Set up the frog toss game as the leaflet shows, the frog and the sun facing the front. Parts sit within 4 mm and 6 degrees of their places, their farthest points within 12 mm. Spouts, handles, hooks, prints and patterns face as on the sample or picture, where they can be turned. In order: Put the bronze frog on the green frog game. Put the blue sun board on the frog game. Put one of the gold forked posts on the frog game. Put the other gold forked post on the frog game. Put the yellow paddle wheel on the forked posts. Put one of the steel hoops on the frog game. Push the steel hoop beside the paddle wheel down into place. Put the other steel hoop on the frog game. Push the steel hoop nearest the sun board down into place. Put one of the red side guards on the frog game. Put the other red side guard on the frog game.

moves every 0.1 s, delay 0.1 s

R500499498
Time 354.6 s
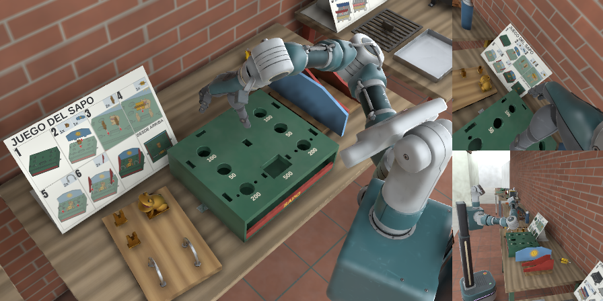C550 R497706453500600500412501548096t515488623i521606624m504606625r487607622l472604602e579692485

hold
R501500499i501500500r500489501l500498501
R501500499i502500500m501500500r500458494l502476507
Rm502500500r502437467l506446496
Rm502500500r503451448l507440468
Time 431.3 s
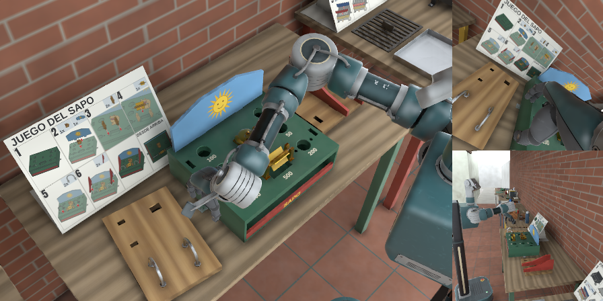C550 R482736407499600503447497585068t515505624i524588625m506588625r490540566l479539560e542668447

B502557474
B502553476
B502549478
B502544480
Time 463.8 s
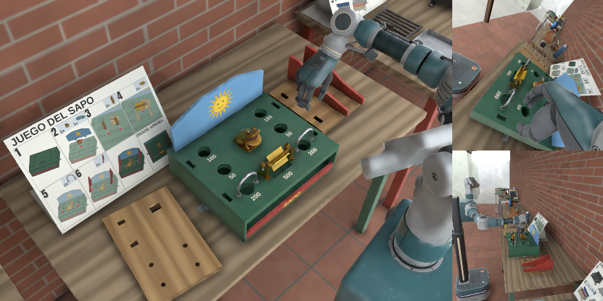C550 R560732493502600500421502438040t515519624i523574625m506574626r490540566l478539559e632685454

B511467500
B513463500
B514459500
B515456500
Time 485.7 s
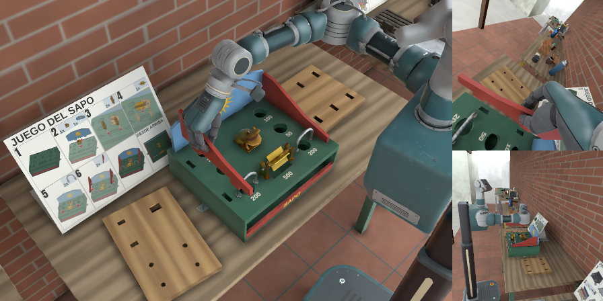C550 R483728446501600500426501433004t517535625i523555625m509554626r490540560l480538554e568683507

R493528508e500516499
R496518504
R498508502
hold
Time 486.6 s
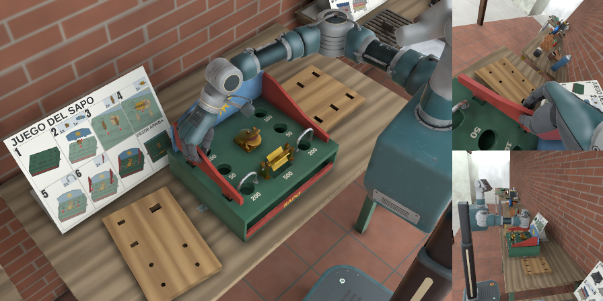C550 R480740450500600500427500432004t517535625i523555625m509554626r490540560l480538554e568689507

R500503500
R500504499
R500505498
R500505499
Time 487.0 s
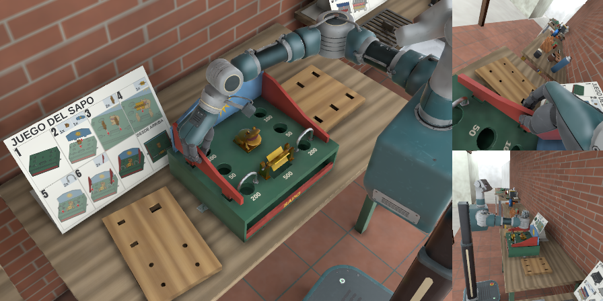C550 R480742451498600500428498431004t517535625i523555625m509554626r490540560l480538554e568690507

R500504499
R500504499
R501505498
R501505498
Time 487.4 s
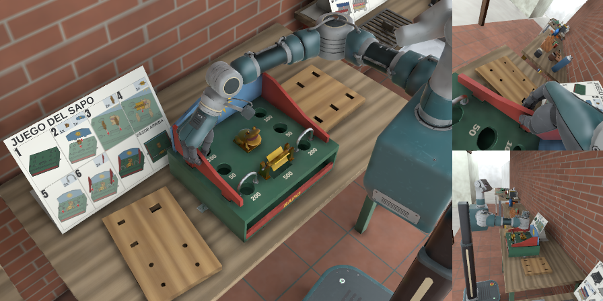C550 R480744451498600500428499431004t517535625i523555625m509554626r490540560l480538554e568691507

R500504499
R500505499
R500506499
R500506499
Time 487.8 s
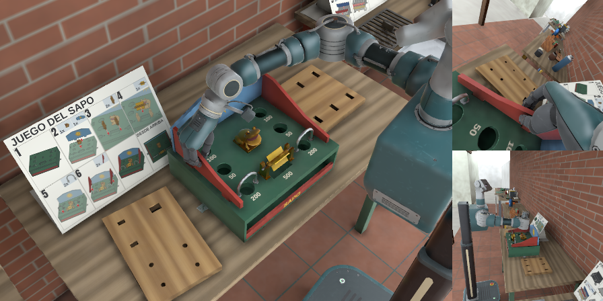C550 R480746451498600500428498431004t517535625i523555625m509554626r490540560l480538554e568693507

R500506498
R500506498
R501505499
R501504499
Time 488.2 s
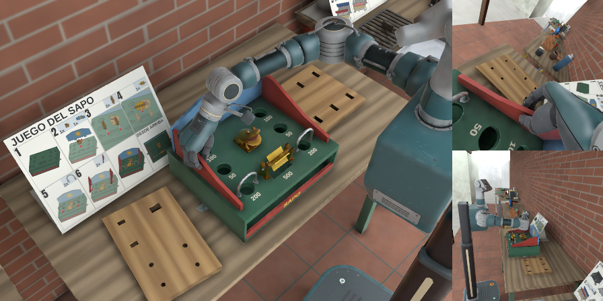C550 R480748451498600499428498431004t517535625i523555625m509554626r490540560l480538554e568694507

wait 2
Rt501520493i498491497m497490495l499500500
Rt500507498i499497499m499496498l499500500
Rt500499500i500501500m500501500l501500500
Rt500499500i500501500l501500500
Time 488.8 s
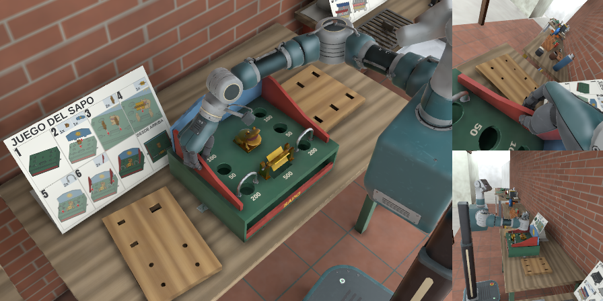C550 R480748451498600499428498431006t517534625i523555626m509554626r490540560l479538554e568694507

Rt500499500i500502500m500502500
Rt500498500i500502500m500502500
Rt500495499i500506499m501507499r500500501l500500501
R500499499t499499500i500502500m500504500r500500503l500500502
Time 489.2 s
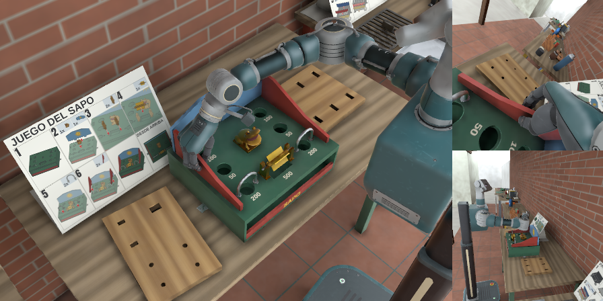C550 R480749451498600500428499431011t516532625i523558626m509557626r490540560l479538554e568694507

R500492499t499496500i500506500m500507500l500500503
R500482498t499492500i500510500m499509500r500500504l500501503
R504470494t499487500i501515500m498514500l500501503e499481502
R510461488t500484500i501517500m498516500r500500502
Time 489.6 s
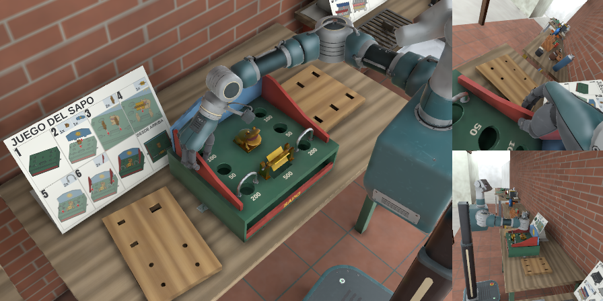C550 R480744450498600500428499431028t515524625i523567625m509568625r490540564l479538558e568690507

R518458479t500483500i500517500m498517500r500500502
R524462472t500486500i500513500m499514500
R527465469t500493500i500508500
R526467470
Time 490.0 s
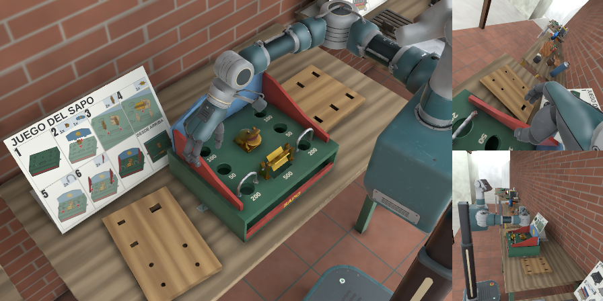C550 R488727441498600500428498431067t515505625i524587625m507588626r490540566l479539559e570679509

R521474476e501478499
R515482483e500483498
R508490490e500492499
Re499499499
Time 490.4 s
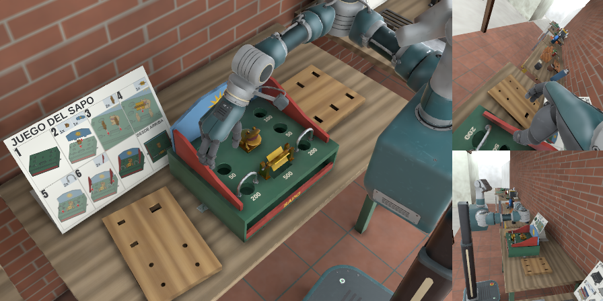C550 R496716432498600499428498431070t515504625i524589625m507589626r490540566l479539559e570672509

hold
hold
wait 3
R500501498
hold
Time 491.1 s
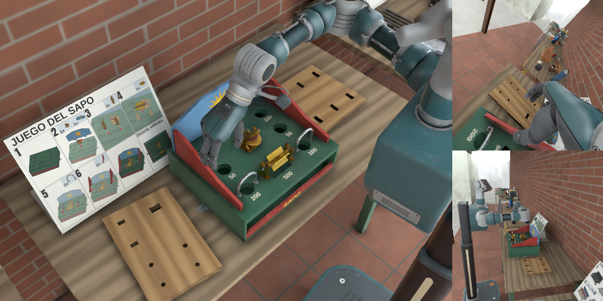C550 R497716432498600499428498431070t515504625i524589625m507589626r490540566l479539559e570672509

hold
hold
hold
hold
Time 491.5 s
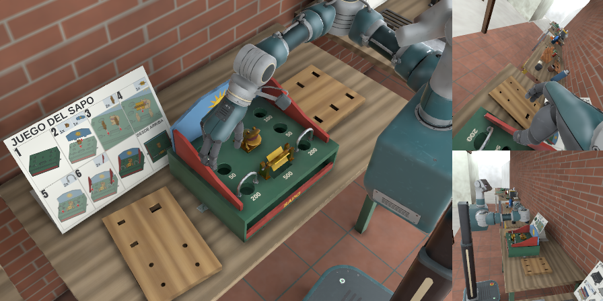C550 R497716432498600499428498431070t515504625i524589625m507589626r490540566l479539559e570672508

hold
hold
hold
hold
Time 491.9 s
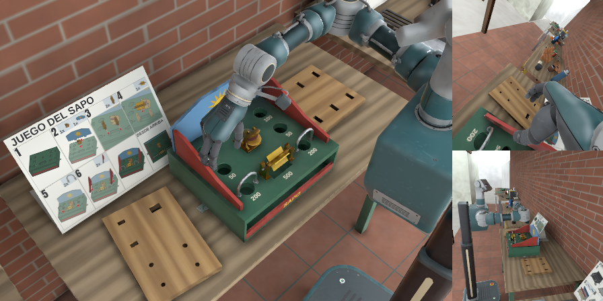C550 R497716432498600499428498431070t515504625i524589625m507589626r490540566l479539559e570672508

done
